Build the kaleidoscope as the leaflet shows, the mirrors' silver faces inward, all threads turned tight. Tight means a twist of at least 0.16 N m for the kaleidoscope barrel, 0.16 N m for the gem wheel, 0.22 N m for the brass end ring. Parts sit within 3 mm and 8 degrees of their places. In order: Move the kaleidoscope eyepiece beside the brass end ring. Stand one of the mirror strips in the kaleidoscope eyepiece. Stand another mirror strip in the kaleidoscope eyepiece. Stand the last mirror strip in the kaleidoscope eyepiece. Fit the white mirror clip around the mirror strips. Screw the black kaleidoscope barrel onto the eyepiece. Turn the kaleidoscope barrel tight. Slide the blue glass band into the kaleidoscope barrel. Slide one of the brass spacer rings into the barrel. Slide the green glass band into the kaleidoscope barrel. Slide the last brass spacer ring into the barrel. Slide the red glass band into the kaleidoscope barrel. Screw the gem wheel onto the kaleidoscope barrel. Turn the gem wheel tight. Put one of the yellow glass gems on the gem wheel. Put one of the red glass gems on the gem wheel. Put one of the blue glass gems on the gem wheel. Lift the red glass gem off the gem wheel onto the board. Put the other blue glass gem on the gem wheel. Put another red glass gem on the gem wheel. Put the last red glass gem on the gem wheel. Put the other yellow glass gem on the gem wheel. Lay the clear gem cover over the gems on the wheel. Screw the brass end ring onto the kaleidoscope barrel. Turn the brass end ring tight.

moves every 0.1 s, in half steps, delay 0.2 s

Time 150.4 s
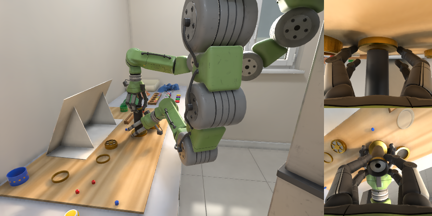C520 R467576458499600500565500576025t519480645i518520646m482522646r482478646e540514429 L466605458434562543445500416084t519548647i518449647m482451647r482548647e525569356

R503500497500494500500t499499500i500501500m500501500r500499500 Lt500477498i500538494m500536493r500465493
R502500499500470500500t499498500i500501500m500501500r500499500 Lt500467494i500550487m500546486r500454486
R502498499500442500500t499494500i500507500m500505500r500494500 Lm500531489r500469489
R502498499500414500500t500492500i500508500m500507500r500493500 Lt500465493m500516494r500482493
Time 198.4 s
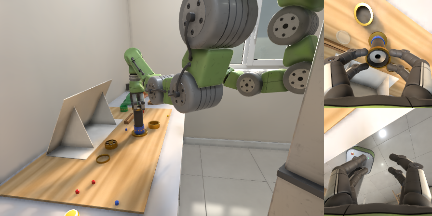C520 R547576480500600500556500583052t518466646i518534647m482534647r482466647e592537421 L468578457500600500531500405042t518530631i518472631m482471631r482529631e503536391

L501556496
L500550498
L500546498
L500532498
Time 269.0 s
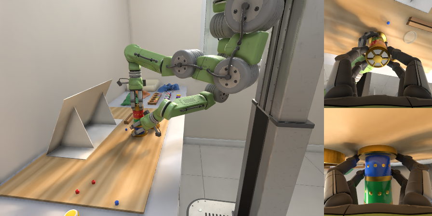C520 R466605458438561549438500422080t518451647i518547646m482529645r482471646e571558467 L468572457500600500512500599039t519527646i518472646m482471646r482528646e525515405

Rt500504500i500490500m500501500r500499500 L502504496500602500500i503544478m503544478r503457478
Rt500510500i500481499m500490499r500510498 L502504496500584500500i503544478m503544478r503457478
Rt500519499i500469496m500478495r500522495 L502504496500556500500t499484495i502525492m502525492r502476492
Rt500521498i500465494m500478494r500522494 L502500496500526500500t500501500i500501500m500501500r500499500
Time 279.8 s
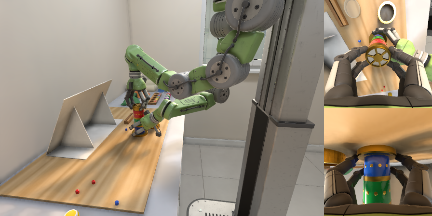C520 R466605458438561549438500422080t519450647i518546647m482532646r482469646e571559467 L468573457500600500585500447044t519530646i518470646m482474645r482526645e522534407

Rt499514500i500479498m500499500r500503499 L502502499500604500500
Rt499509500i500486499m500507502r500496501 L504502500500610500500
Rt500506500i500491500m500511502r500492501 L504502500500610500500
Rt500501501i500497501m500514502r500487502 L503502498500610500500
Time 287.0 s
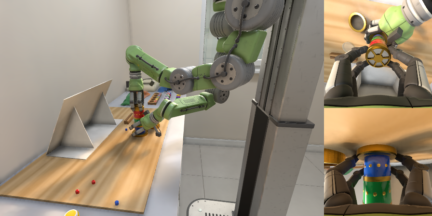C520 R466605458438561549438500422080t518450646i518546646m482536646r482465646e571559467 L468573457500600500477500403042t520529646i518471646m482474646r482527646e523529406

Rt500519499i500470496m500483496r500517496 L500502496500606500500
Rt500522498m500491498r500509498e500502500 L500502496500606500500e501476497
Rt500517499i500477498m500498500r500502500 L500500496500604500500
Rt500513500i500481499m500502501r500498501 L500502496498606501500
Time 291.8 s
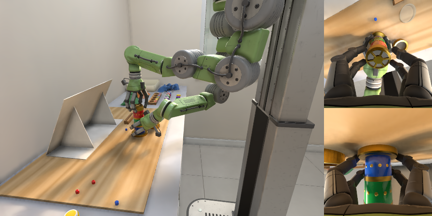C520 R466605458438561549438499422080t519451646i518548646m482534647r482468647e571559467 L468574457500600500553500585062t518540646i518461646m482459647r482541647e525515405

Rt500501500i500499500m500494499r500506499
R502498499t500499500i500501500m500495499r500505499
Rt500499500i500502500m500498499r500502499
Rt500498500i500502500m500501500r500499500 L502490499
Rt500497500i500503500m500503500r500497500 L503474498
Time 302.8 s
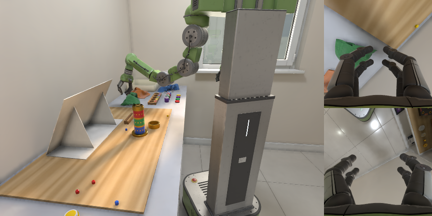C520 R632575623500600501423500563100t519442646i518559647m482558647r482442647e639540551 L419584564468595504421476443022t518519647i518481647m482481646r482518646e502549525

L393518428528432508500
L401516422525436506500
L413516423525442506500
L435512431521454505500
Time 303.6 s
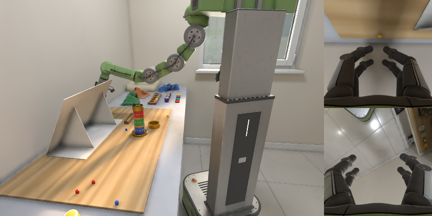C520 R632575623501600501423500563100t519442646i518559647m482558647r482442647e639540551 L384592536461592505487500401022t518519647i518481647m482481646r482518646e484542515

hold
hold
hold
hold
hold
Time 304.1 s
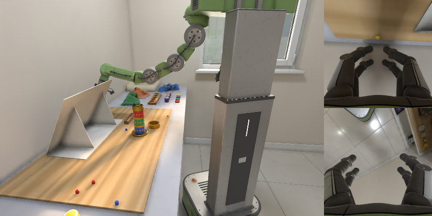C520 R632575623501600500423500563100t519442646i518559647m482558647r482442647e639540551 L384594536460591505488500401022t518519647i518481647m482481646r482518646e484543515

hold
hold
hold
L506496499
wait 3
L511498517
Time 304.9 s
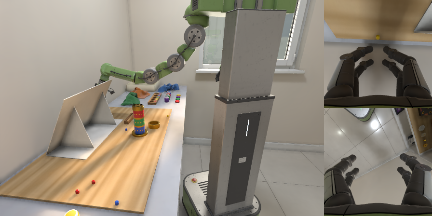C520 R632575623501600500423500563100t519442646i518559647m482558647r482442647e639540551 L384593536460591505488500401022t518519647i518481647m482481646r482518646e484543515

L520496537
L530494560
L536492577
L539490583
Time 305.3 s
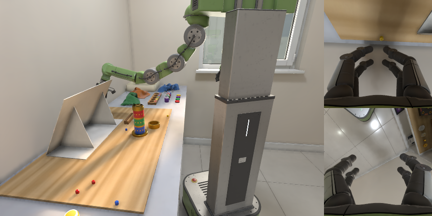C520 R632575623501600501423500563100t519442646i518559647m482558647r482442647e639540551 L387593541460591505488500401022t518519647i518481647m482481646r482518646e487544518

L536486577
L524484553
L510484523
L491488483
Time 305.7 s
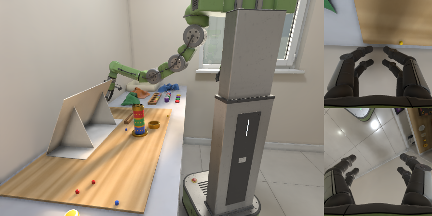C520 R632575623501600500423500563100t519442646i518559647m482558647r482442647e639540551 L394591559460591505488500401022t518519647i518481647m482481646r482518646e490544525

L476494449
L465500420
L461502409
L465502418
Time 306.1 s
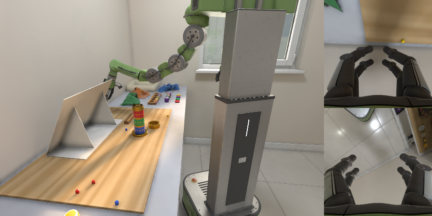C520 R632575623501600500423500563100t519442646i518559647m482558647r482442647e639540551 L391590553460591505488500401022t518519647i518481647m482481646r482518646e487543521

L474504435
L486510462
L496514485
L501510496
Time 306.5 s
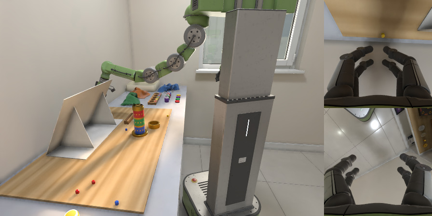C520 R632575623501600501423500563100t519442646i518559647m482558647r482442647e639540551 L383591537460592505488500401022t518519647i518481647m482481646r482518646e483542515

hold
hold
hold
hold
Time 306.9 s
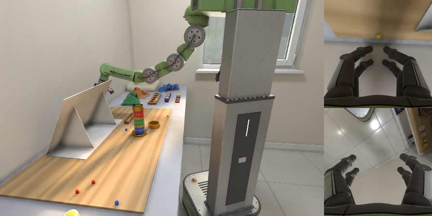C520 R632575623501600500423500563100t519442646i518559647m482558647r482442647e639540551 L383593536460591505488500401022t518519647i518481647m482481646r482518646e483542515

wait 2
L504508499502500512500
L506520499504500524500
L510532496503498532500
L508532497504498536500
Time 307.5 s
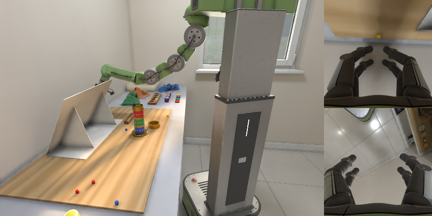C520 R632575623501600500423500563100t519442646i518559647m482558647r482442647e639540551 L383596536452588506488500401022t518519647i518481647m482481646r482518646e488547514

L508530499504500528500
L506526499502500516500t500497500i500503500m500502500r500498500
L502522498t500495500i500505500m500505500r500495500e512502498
L502518498t500495500i500505500
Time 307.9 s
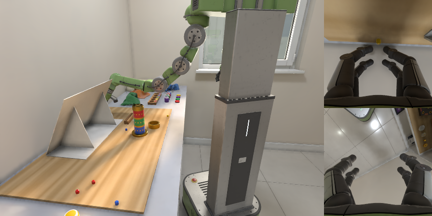C520 R632575623501600500423500563100t519442646i518559647m482558647r482442647e639540551 L384602536437577507489500401021t518518647i518481647m482482646r482518646e498557512

L502510498t500495500i500505500m500505500r500495500
Lt500495500i500505500m500505500r500495500
Lt500495500i500505500m500505500r500495500
Lt500500499i500500499m500505500r500495500
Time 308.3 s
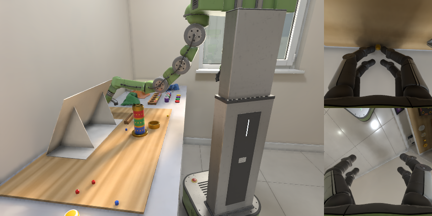C520 R632575623501600501423500563100t519442646i518559647m482558647r482442647e639540551 L384605536436577507489500401010t518512647i518486647m482488647r482512647e499556512

Lt500501499i500500499m500505500r500495500
Lm500505500r500495500
Lt500496499i500505499m500503499r500497499
Lt500492498i500510497m500507496r500493496
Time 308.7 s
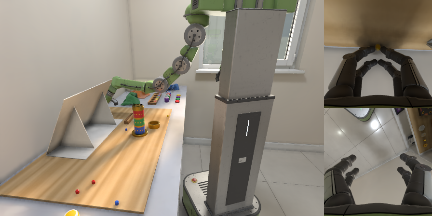C520 R632575623501600500423500563100t519442646i518559647m482558647r482442647e639540551 L384605536436577507489500401011t518513647i518486646m482493647r482507647e499556512

L502490500
L502480500i500510497
L502476498t500495498i500509497m500505498r500495498
L504478497t500496499i500506498m500503499r500497499
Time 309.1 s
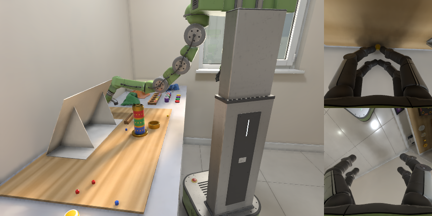C520 R632575623501600500423500563100t519442646i518559647m482558647r482442647e639540551 L384603536436577507489500401007t518511647i518487647m482494646r482506646e499556512

hold
L502494500
hold
hold
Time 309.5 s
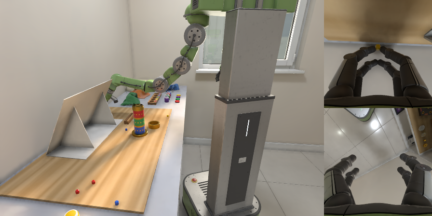C520 R632575623501600500423500563100t519442646i518559647m482558647r482442647e639540551 L384601536436577507489500401008t518511647i518487647m482494646r482506646e499556512

hold
R515496506500504500500 L511492506500504500500
R530494513500506500500 L525484516500506498500
R548494523500512502500e511484520 L549480531497510496500e509506503
R560496531500516502500e516478524 L572476543497514494500e541522506
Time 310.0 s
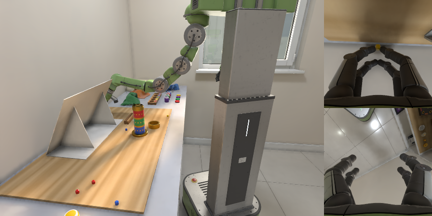C520 R634574624501600500424500565100t519442646i518559647m482558647r482442647e639539552 L385600537437577508487500401008t518511647i518487647m482494646r482506646e500557512

R562502531500516500500e517482528 L595472552497520494500e555528503
R557506528500516500500 L610468556495524493500
R542508520502512500500 L616460555495526493500t500495497i500507497m500504498r500496498
R526512510502506500500e507500509 L617462550497528492500t500494497i500508497m500505498r500495498e532512499
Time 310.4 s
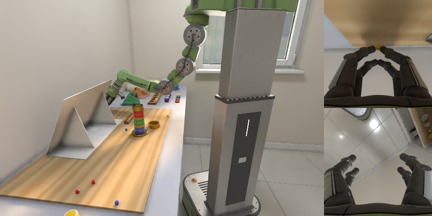C520 R646575630500600499431500573100t519442646i518559647m482558647r482442647e643535558 L402595547441580514475498403008t518511647i518487647m482494646r482506646e512562513

R511506504 L617460548499530492500i500509497m500506497r500494497
R502500500 L617460548499530492500t500493497m500507497r500493497
L619460546499530492500
L619460546499532492500i500510496
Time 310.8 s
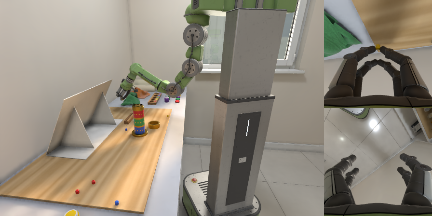C520 R651576633500600500435500576100t519442646i518559647m482558647r482442647e644535559 L428586559449583523455497411007t518511647i518487647m482494646r482506646e524565512

L621460546499534494500t500494498
R502500498500502500500 L619460546499534494500
L618460544501532496500
R500498498500500500500 L620460542503532495500
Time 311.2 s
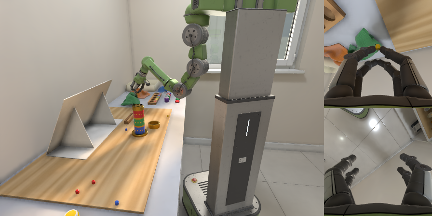C520 R650576633500600500435500576100t519442646i518559647m482558647r482442647e644536559 L454578569459585533436498423007t518511647i518487647m482494646r482506646e533565510

R500498498 L622460540503534495500
L620460540504534497500
L620460540504534499500
L622462540506532499500
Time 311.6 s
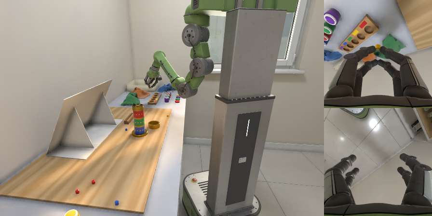C520 R651576633500600500435500576100t519442646i518559647m482558647r482442647e644535559 L480569579470585543419501441007t518511647i518487647m482494646r482506646e540564507

L623462537506532499500
L621462536506532501500
L623464535508532501500
L625466535508530501500
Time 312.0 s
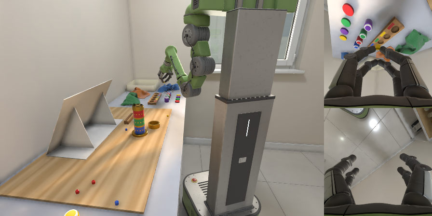C520 R651576633500600500435500576100t519442646i518559647m482558647r482442647e644535559 L507561587480583552408502461007t518511647i518487647m482494646r482506646e543563505

L624468531508528501500
L622470527510526502500
L611476521509524503500
L593484514506520501500
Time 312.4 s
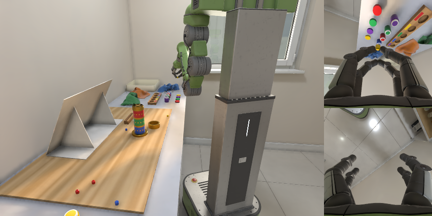C520 R651576633500600500435500576100t519442646i518559647m482558647r482442647e644535559 L534554595490580559402501482007t518511647i518487647m482494646r482506646e545562507

L568492506506514501500
L544498499504510499500
L522500497502506500500
hold
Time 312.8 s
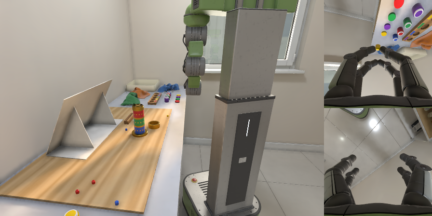C520 R651576633500600500435500576100t519442646i518559647m482558647r482442647e644535559 L552551597496577564400500494007t518511647i518487647m482494646r482506646e547562509

hold
hold
hold
hold
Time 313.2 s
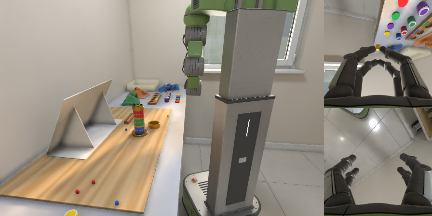C520 R651576633500600500435500576100t519442646i518559647m482558647r482442647e644535559 L554551597497576564400500496007t518511647i518487647m482494646r482506646e547562508

L497500496
hold
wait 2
B499501503
B496503512
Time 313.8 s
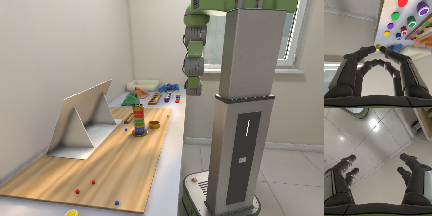C520 R651576633500600500435500576100t519442646i518559647m482558647r482442647e644535559 L554551597497576564400500496007t518511647i518487647m482494646r482506646e547562508

B491505526
B487507540
B483510551
B479512560
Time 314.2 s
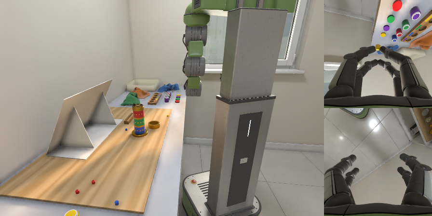C520 R640577633500600500430500571100t519442646i518559647m482558647r482442647e638535558 L546551591492577564401500488007t518511647i518487647m482494646r482506646e545562500

B477513568
B476513572
B475514574
B475514573
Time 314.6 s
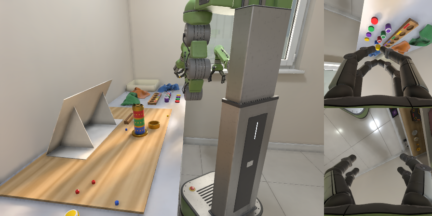C520 R608576627500600500417500556100t519442646i518559647m482558647r482442647e622535554 L525551566480576561405500469007t518511647i518487647m482494646r482506646e542562479

B476513569
B478512563
B482510555
B486508545
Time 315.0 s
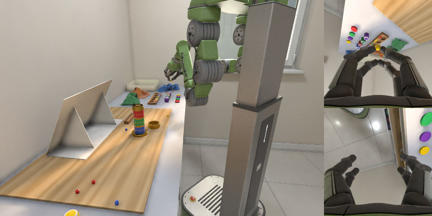C520 R578576614500600500407500537100t519442646i518559647m482558647r482442647e607535546 L509551537468576556414500450007t518511647i518487647m482494646r482506646e544562456

B489506532
B494504518
B498502508
B499504510
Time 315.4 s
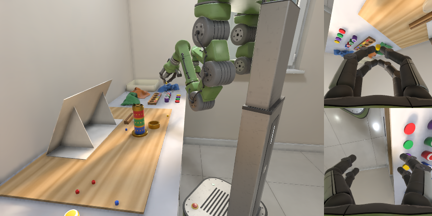C520 R564576606500600500404500527100t519442646i518559647m482558647r482442647e600535541 L503551522462576552419500441007t518511647i518487647m482494646r482506646e547562445

B498509522
B497515537
B496519549
B495523559
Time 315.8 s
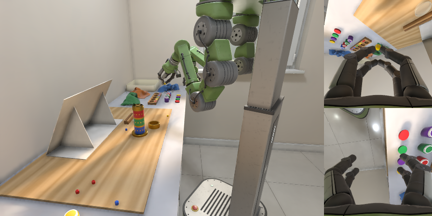C520 R554577602500600499402500521100t519442646i518559647m482558647r482442647e593535538 L498551515458577549423499436007t518511647i518487647m482494646r482506646e547562438

B494526567
B493528572
B493528573
B493527572
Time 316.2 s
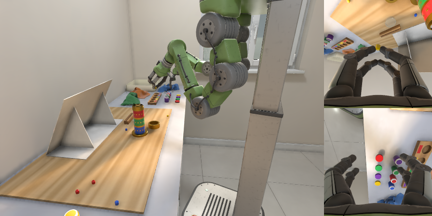C520 R521576579500600500400500501100t519442646i518559647m482558647r482442647e573535525 L484551482450577540437500422007t518511647i518487647m482494646r482506646e547562419

B493526570
B494524564
B495521555
B496517544
